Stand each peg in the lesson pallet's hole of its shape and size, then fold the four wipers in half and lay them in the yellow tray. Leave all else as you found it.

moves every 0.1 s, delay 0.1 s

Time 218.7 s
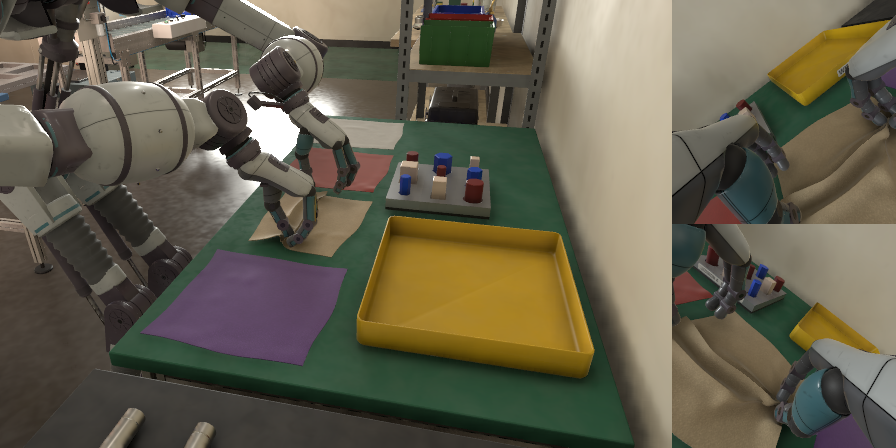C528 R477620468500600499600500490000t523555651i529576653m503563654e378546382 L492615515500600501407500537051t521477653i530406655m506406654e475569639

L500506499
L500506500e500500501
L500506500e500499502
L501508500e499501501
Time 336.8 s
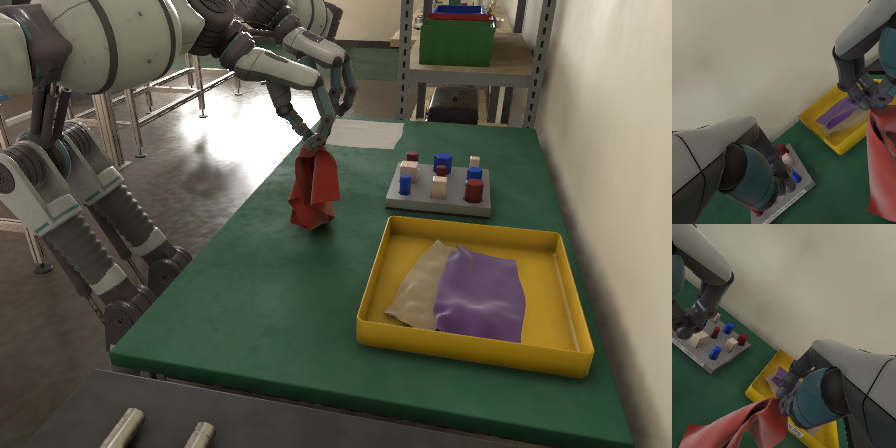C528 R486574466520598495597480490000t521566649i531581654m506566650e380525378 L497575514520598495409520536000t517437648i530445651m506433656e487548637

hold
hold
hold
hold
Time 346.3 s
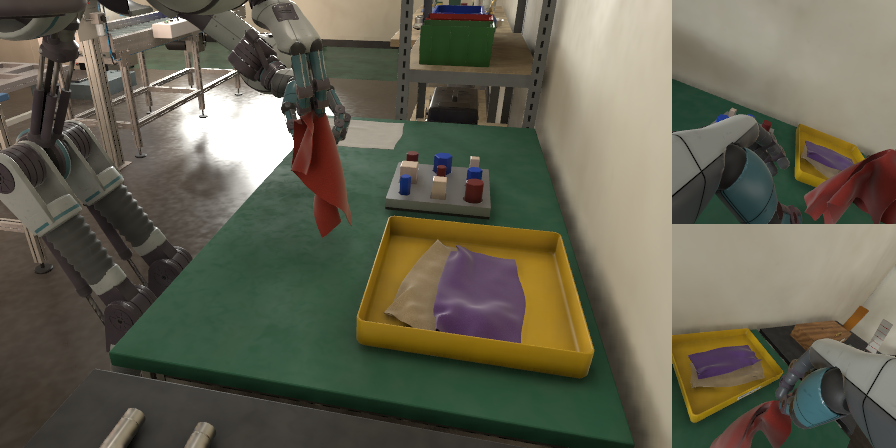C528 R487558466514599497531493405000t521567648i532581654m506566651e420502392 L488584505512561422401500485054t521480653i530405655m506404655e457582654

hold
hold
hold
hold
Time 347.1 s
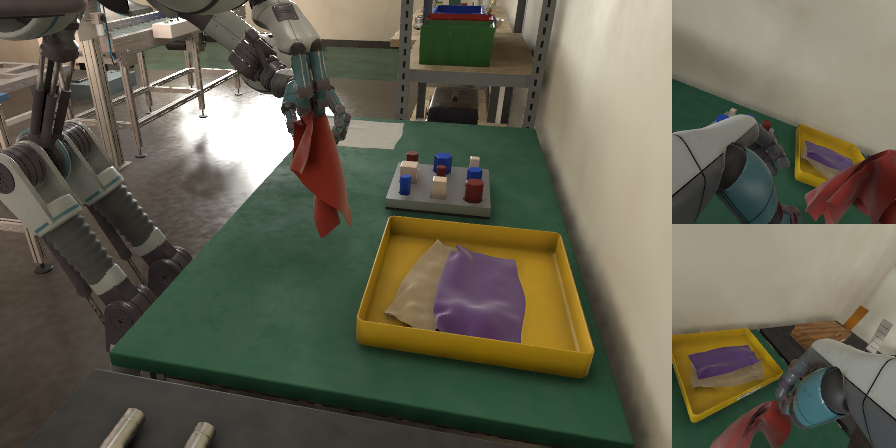C528 R487558466514599497531493405000t521567648i532581654m506566651e420502392 L488584505512561422401500485054t521480653i530405655m506404655e457582654

hold
hold
hold
hold
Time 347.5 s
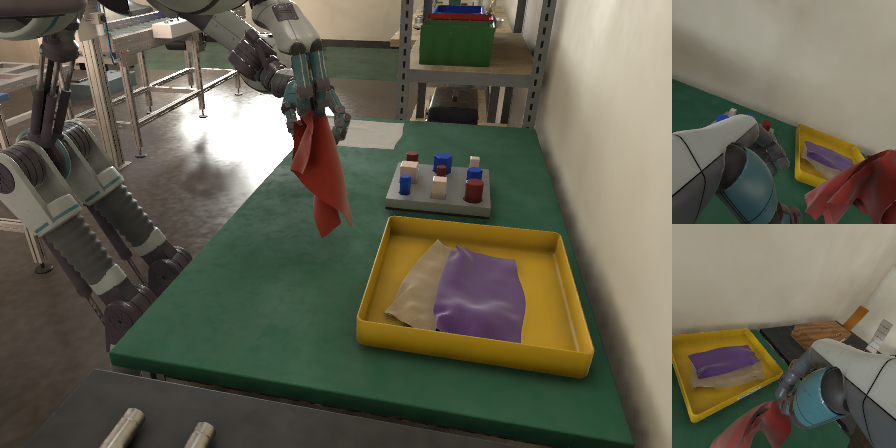C528 R487558466514599497531493405000t521567648i532581654m506566651e420502392 L488584505512561422401500485054t521480653i530405655m506404655e457582654

hold
hold
hold
hold
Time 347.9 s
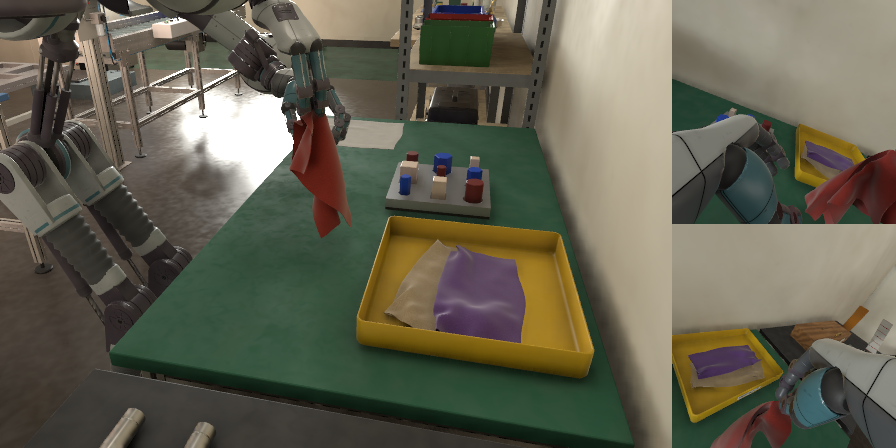C528 R487558466514599497531493405000t521567648i532581654m506566651e420502392 L488584505512561422401500485054t521480653i530405655m506404655e457582654

hold
hold
hold
hold
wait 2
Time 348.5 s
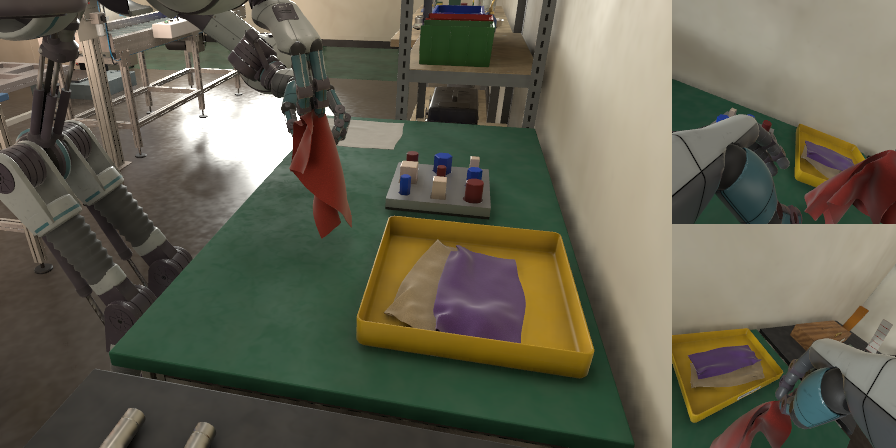C528 R487558466514599497531493405000t521567648i532581654m506566651e420502392 L488584505512561422401500485054t521480653i530405655m506404655e457582654

hold
hold
hold
hold
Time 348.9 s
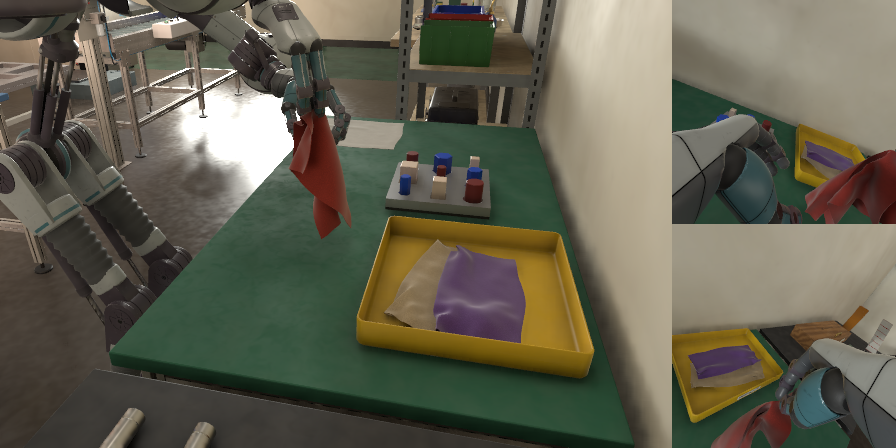C528 R487558466514599497531493405000t521567648i532581654m506566651e420502392 L488584505512561422401500485054t521480653i530405655m506404655e457582654

L500502498
L501503496500499500500t500503500i500497500m500497500
L501505493t500504500i500496500m500496500
L502507492499498499500
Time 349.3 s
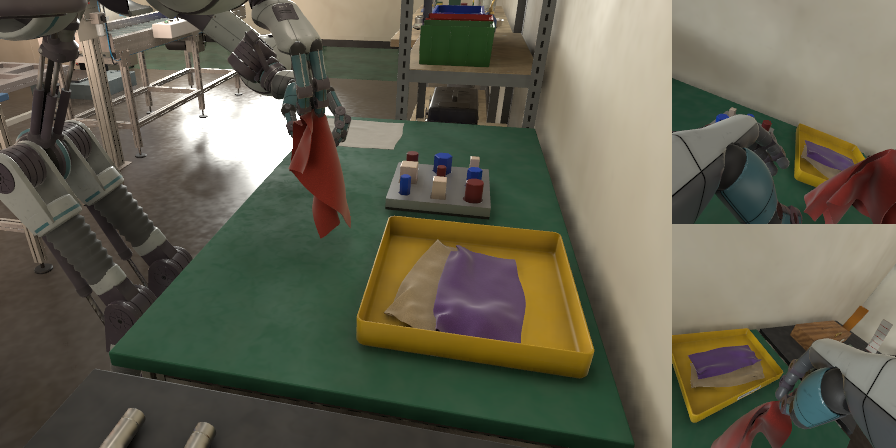C528 R487558466514599497531493405000t521567648i532581654m506566651e420502392 L489585503512561422401500484059t521482653i530403655m506402655e457583652

L502509489499498499500
L503510487498497500500
L504512485498497500500
L503513484499497500500e498512483
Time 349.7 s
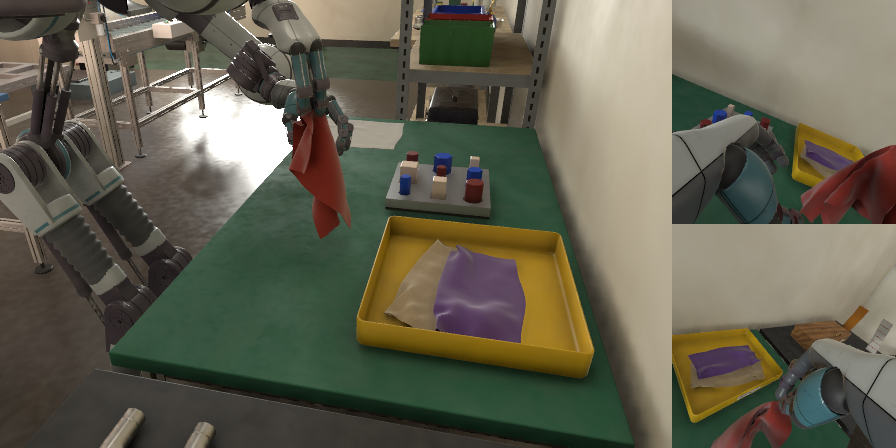C528 R487558466514599497531493405000t521567648i532581654m506566651e420502392 L490589498515559421402500481062t521483653i530401655m506401655e455589646

L504513484499497499500e499511482
L504513484498497499500e497512482
R500500500 L503514484499497500500e496513482
L504512484499497500500e497511482
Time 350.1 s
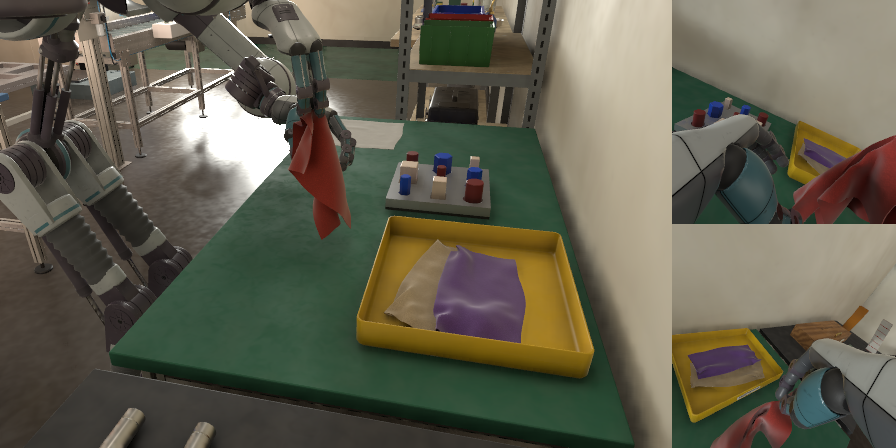C528 R487558466513599497531493405000t521567648i532581654m506566651e420502392 L492595491519558421403500477062t521483653i530401655m506401655e455593638

L504512484e498509483
L504513484e499508485
L504511484e500506485
L504510486e500505487
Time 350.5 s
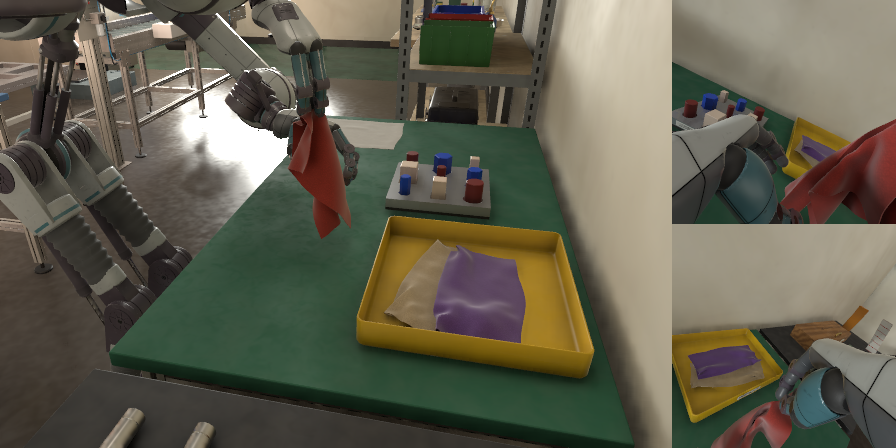C528 R487558466513599497531493405000t521567648i532581654m506566651e420502392 L494600485520558421403500475062t521483653i530401655m506401655e454597632

L503509488e500504489
L502507490
L502505493
L501503495
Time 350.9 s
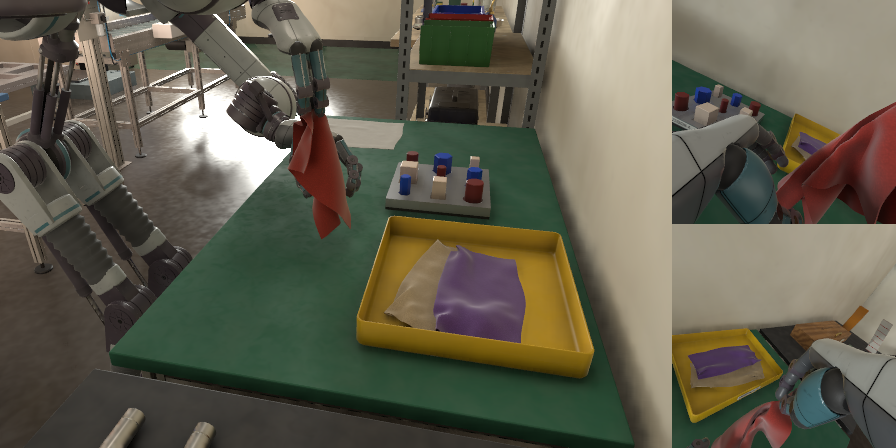C528 R487558466514599497531493405000t521567648i532581654m506566651e420502392 L495603480520558421403500475062t521483653i530401655m506401655e454598627

L500502497
L500501499
hold
hold
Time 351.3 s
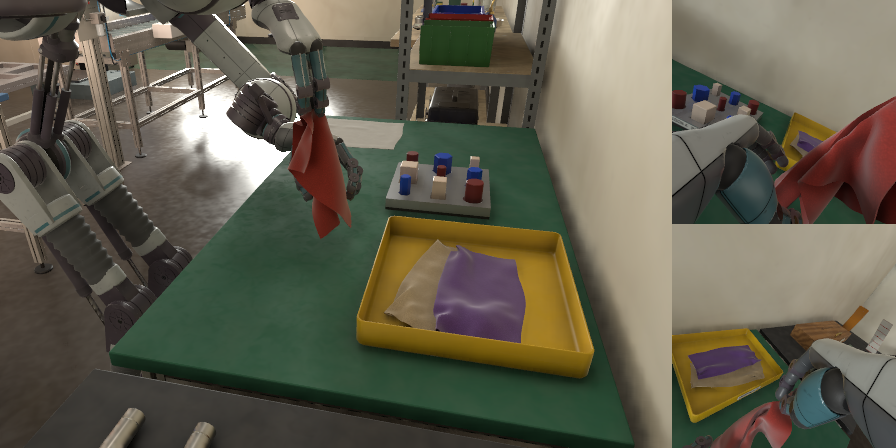C528 R487558466514599497531493405000t521567648i532581654m506566651e420502392 L495603480520558421403500475062t521483653i530401655m506401655e454599627

hold
hold
L501500500
hold
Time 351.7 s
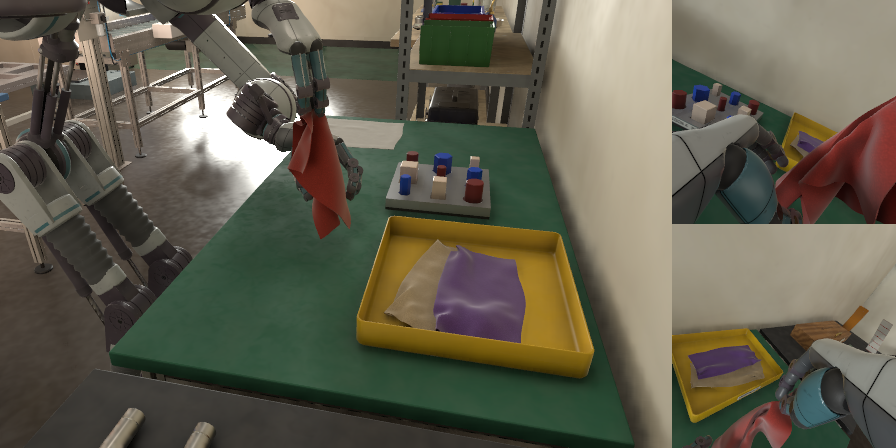C528 R487558466514599497531493405000t521567648i532581654m506566651e420502392 L495603480520558421403500475062t521483653i530401655m506401655e454599627

hold
hold
hold
hold
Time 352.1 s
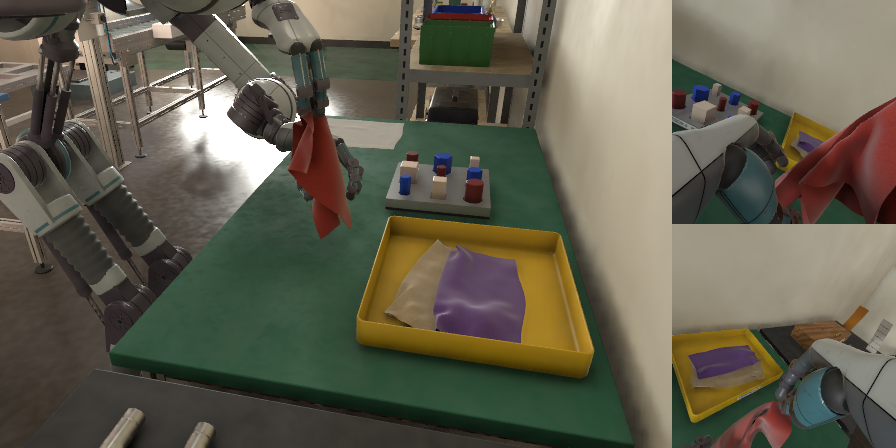C528 R487558466514599497531493405000t521567648i532581654m506566651e420502392 L495603480520558421403500475062t521483653i530401655m506401655e454599627

hold
hold
hold
hold
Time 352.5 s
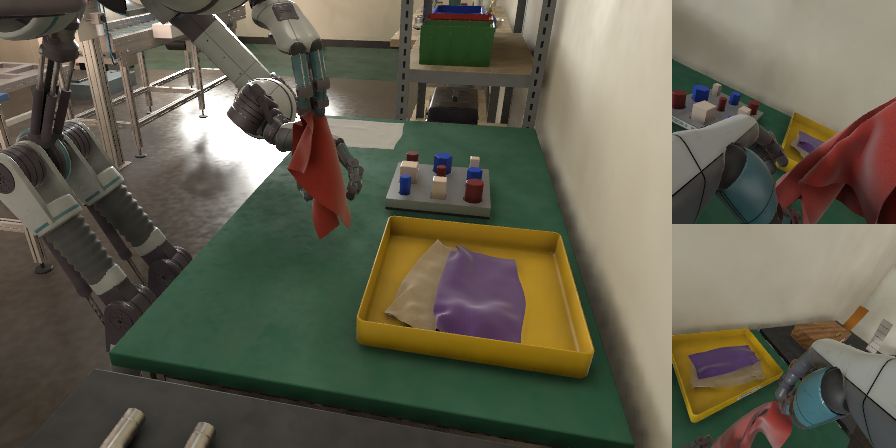C528 R487558466514599497531493405000t521567648i532581654m506567651e420502392 L495603480520558421403500475062t521483653i530401655m506401655e454599627

hold
hold
hold
hold
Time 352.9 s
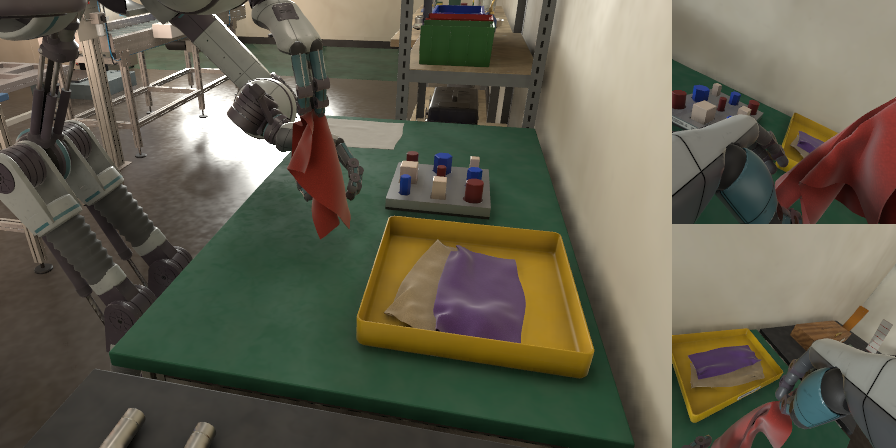C528 R487558466514599497531493405000t521567648i532581654m506567651e420502392 L495603480520558421403500475062t521483653i530401655m506401655e454599627

hold
hold
hold
hold
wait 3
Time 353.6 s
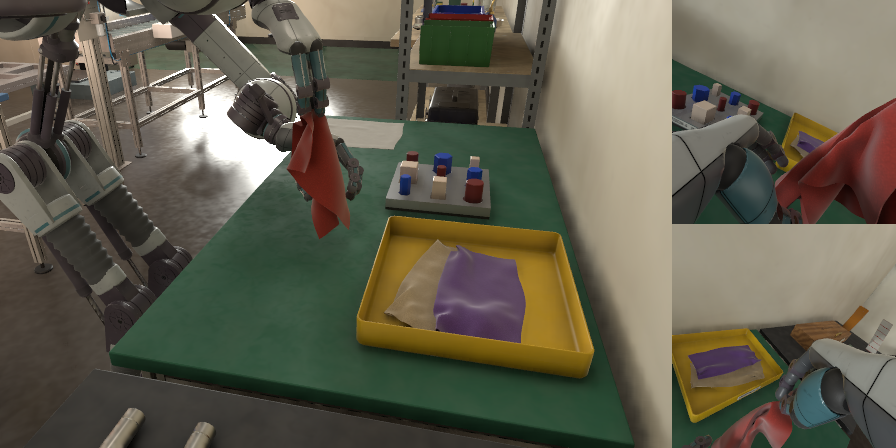C528 R487558466514599497531493405000t521567648i532581654m506567651e420502392 L495603480520558421403500475062t521483653i530401655m506401655e454599627

hold
hold
hold
hold
hold
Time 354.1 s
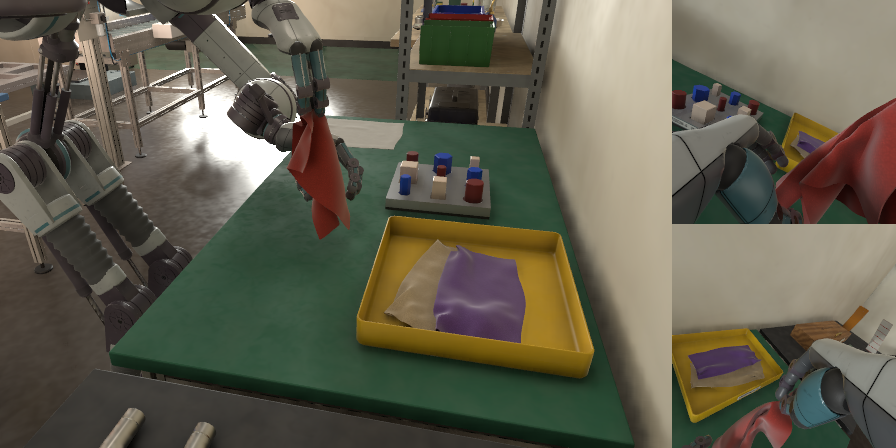C528 R487558466514599497531493405000t521567648i532581654m506567651e420502392 L495603480520558421403500475062t521483653i530401655m506401655e454599627

hold
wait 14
Lt501497500i500502500m500502500
Lt501494500i500505500m500505500
Lm500505500
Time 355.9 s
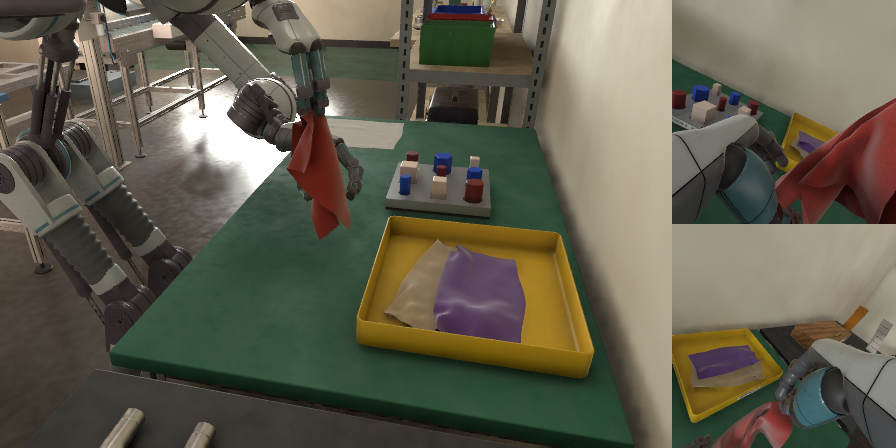C528 R487558466514599497531493405000t521567648i532581654m506567651e420502392 L495603480520558421403500475060t521482653i530402655m506401655e454599627

Lt500495500i500505500m500505500
Lt500496500i500505500m500505500
Lt500496500i500505500m500505500
Lt500496500i500505500m500505500
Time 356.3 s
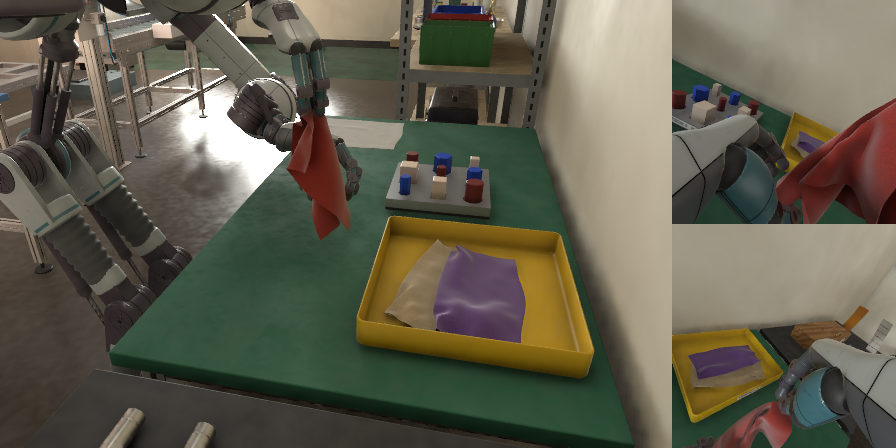C528 R487558466514599497531493405000t521567648i532581654m506567651e420502392 L495603480520558421403500475047t522476653i530408655m506408655e454599627

Lt500496500i500505500m500505500
Lt500496500i500505500m500505500
Lt500496500i500505500m500506500
Lt499496500i500505500m500506500
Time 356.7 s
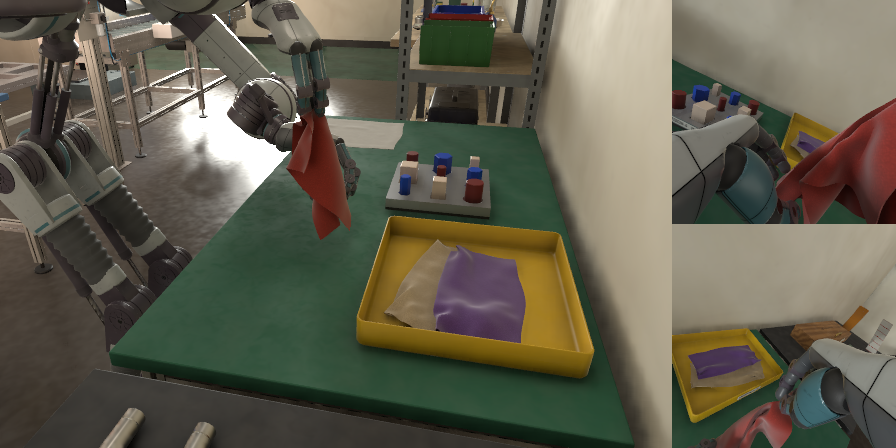C528 R487558466514599497531493405000t521567648i532581654m506567651e420502392 L495603480520558421403500475037t522472653i530415655m506414655e454599627

Lt499495500i500506500m500506500
Lt500495500i500506500m500506500
Lt500495500i500506500m500506500
Lt500495500i500506500m500506500
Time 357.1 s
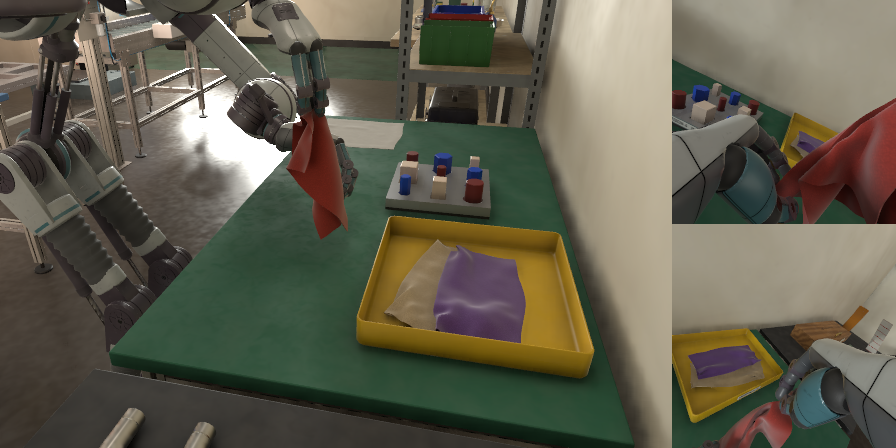C528 R487558466514599497531493405000t521567648i532581654m506567651e420502392 L495603480520558421403500475024t521466653i530421655m506422655e454599627

Lt500495500i500506500m500506500
Lt500495500i500506500m500506500
Lt500495500i500506500m500506500
Lt500495500i500506500m500506500
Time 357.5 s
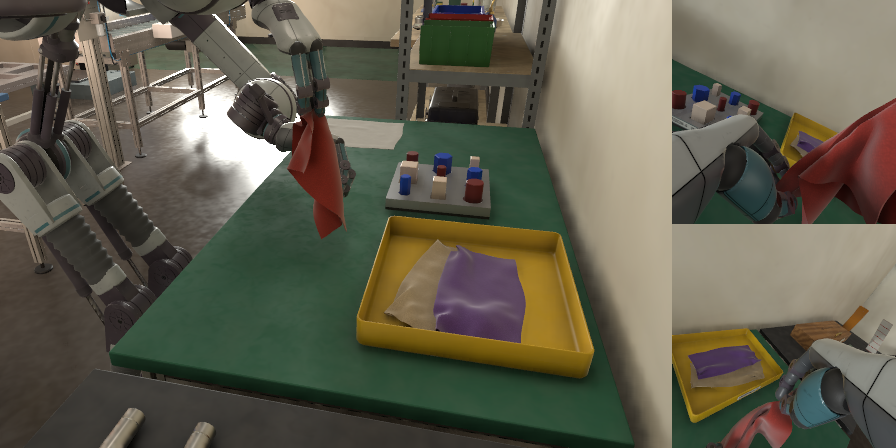C528 R487558466514599497531493405000t521567648i532581654m506567651e420502392 L495603480520558421403500475011t522460654i530429655m506429655e454599627

Lt500494500i500506500m500506500
Lt500494500i500507500m500506500
Lt500494500i500507499m500506500
Lt500494500
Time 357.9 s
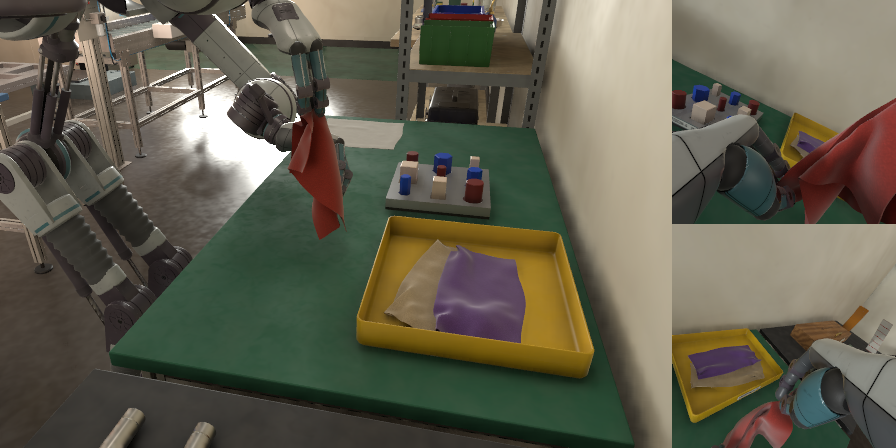C528 R487558466514599497531493405000t521567648i532581654m506567651e420502392 L495603480520558421403500475000t522455654i530435655m506436655e454599627

Lt500492499
Lt500489497i499509497m500504498
Lt501479493i498514495m500507496
Lt502471489i498520492m500510495
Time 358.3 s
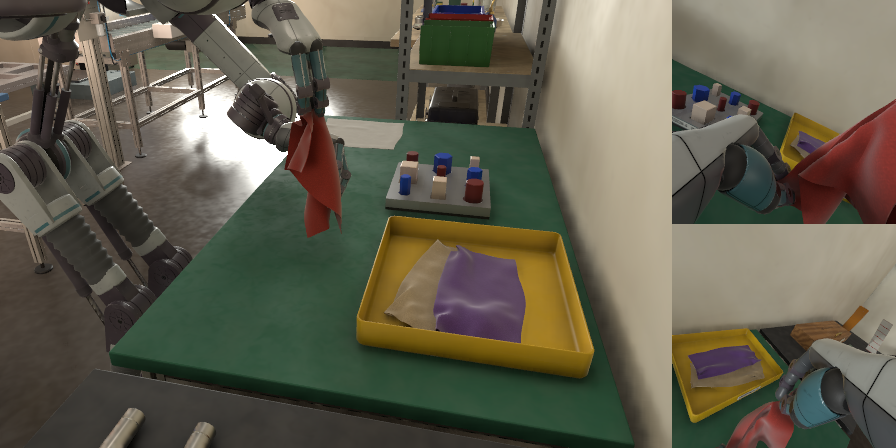C528 R487558466514599497531493405000t521567648i532581654m506567651e420502392 L495603480520558421403500475000t522454655i531436655m506438655e454599627

hold
hold
hold
Lm502506496
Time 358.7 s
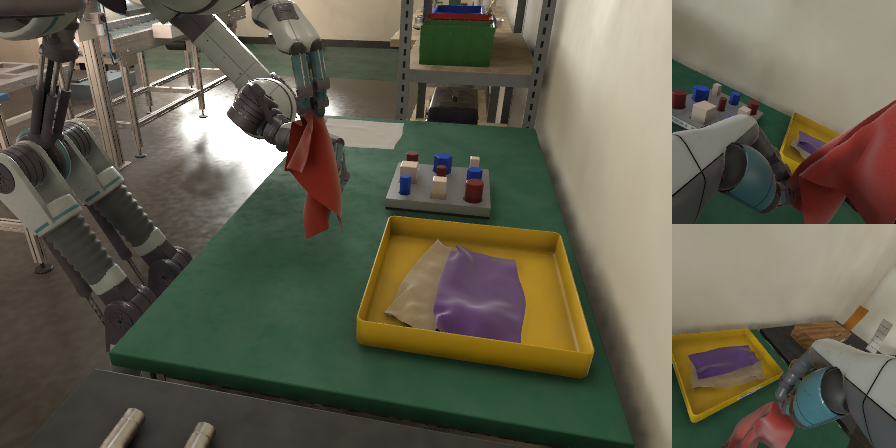C528 R487558466513599497531493405000t521567648i532581654m506567651e420502392 L495603480520558421403500475000t521454655i530437655m505441654e454599627

hold
hold
hold
hold
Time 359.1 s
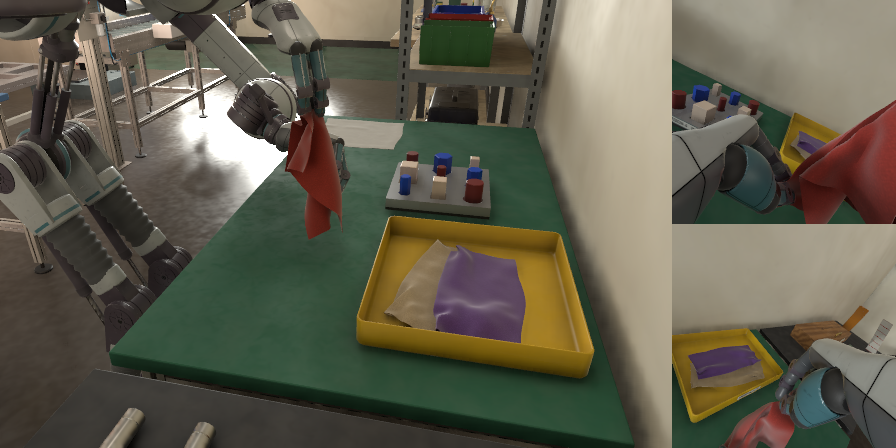C528 R487558466513599497531493405000t521567648i532581654m506567651e420502392 L495603480520558421403500475000t522453655i530437655m506441654e454599627

hold
hold
hold
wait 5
R500500499500498500500e497491499 L500499501501500499500
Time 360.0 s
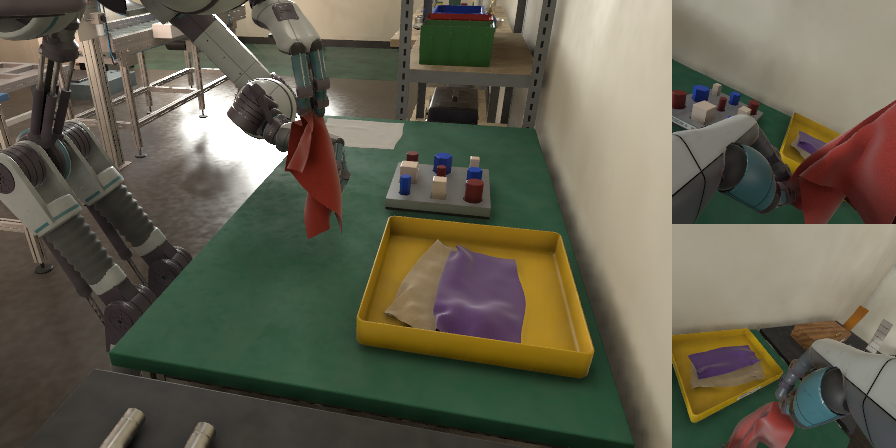C528 R487558466514599497531493405000t521567648i532581654m506567651e420502392 L495603480520558421403500475000t522453655i530437655m506441654e454599627

R500501498499497500500e496489498 L501498503502501499500
R500500498499495500500e494492497 L501497504503502499500
R499502498499493500500 L501498504505502499500
R499502497499491500500 L501497505506503498500
